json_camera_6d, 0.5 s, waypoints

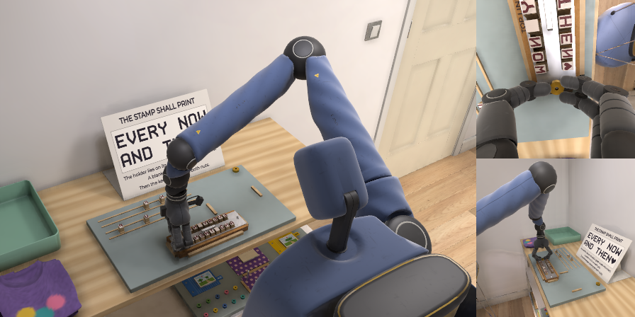R -191 258 1748, -6 81 59, 40 56 -73, 14, tips 0 -19 158, 15 17 160, -15 17 161. Base. Camera 1310, 6 -80 -60
{"arm": {"position": [-0.191, 0.258, 1.748], "rotation": [0.916, -0.192, 0.351, 0.396, 0.560, -0.727], "gripper": 0.014, "thumb": [0.000, -0.019, 0.158], "index": [0.015, 0.017, 0.160], "middle": [-0.015, 0.017, 0.161]}, "base": [0.000, 0.000, 0.000]}

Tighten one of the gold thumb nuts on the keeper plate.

{"arm": {"position": [-0.189, 0.259, 1.748], "rotation": [0.992, -0.019, 0.129, 0.115, 0.594, -0.796], "gripper": 0.000, "thumb": [0.000, -0.008, 0.152], "index": [0.015, 0.008, 0.155], "middle": [-0.015, 0.004, 0.153]}, "base": [0.000, 0.000, 0.000]}
